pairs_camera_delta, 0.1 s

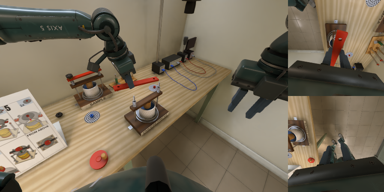R 259 37 300, 0 74 67, 82 38 -42, 31. L -57 -51 442, 19 61 77, -49 -62 61, 24. Base. Head 5 42. Camera 547, 0 -74 -67

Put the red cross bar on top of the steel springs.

R: position x=+0 y=+0 z=+0 | L: position x=+31 y=-2 z=+33 rotation rx=+0.5 ry=-2.5 rz=-7.7 grip=-6 | base forward=+0 left=+0 turn_left=+0.0 | head pan=-0.2 tilt=+0.0
